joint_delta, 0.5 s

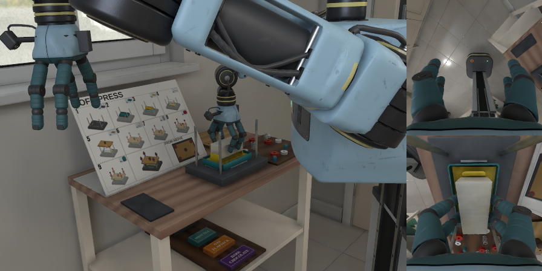R joints 65 115 -90 122 -93 65 -133, 269 -489 84, 0 0 -100, 77 -63 0, 44, tips 19 -30 131, 19 30 130, -19 31 131, -19 -30 131. L joints 119 24 -99 80 -65 97 -35, 496 86 346, 0 0 -100, 0 -100 0, 112, tips 19 66 131, 19 -66 131, -19 -66 131, -19 66 131. Torso joints 688. Base. Camera 214 658 489, 11 -95 -31, -99 -10 -3

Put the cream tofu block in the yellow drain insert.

R488485482491485472509485t500503499i500495499m500495499r500505499 L500501500501500500500500
